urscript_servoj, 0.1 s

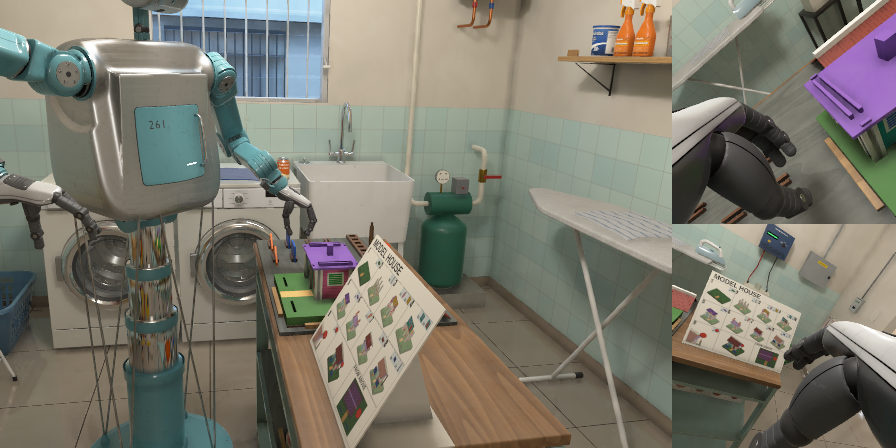R joints 3 112 -51 108 -148 -33 -118, 337 -431 1130, 16 36 -92, 88 38 30, 96, tips 15 -12 123, 21 106 124, 4 106 125. L joints -32 38 -10 132 -12 -76 84, 262 341 952, 8 -7 -99, -69 -72 0, 35, tips 15 -21 125, 23 -72 126, 6 -71 126. Torso joints 496. Base. Camera 1279 -980 1450, -53 80 -27, 83 56 4
servoj([0.0442, 1.9543, -0.8891, 1.8818, -2.5775, -0.5731, -2.0531]) # right
rq_move(0) # right
set_thumb([0.015, -0.012, 0.123]) # right
set_index([0.021, 0.106, 0.124]) # right
set_middle([0.004, 0.106, 0.125]) # right
servoj([-0.5599, 0.6591, -0.1735, 2.2979, -0.2054, -1.3186, 1.4684]) # left
rq_move(162) # left
set_thumb([0.015, -0.021, 0.125]) # left
set_index([0.023, -0.072, 0.126]) # left
set_middle([0.006, -0.071, 0.126]) # left
set_torso([0.496])
set_base([0.000, 0.000, 0.0000])

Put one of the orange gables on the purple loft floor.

servoj([0.0438, 1.9547, -0.8885, 1.8822, -2.5778, -0.5720, -2.0529]) # right
servoj([-0.7217, 0.6851, -0.1241, 2.2965, -0.2569, -1.2234, 1.5276]) # left
rq_move(174) # left
set_thumb([0.015, -0.025, 0.124]) # left
set_index([0.023, -0.070, 0.125]) # left
set_middle([0.006, -0.068, 0.125]) # left
set_base([0.000, 0.000, 0.0003])
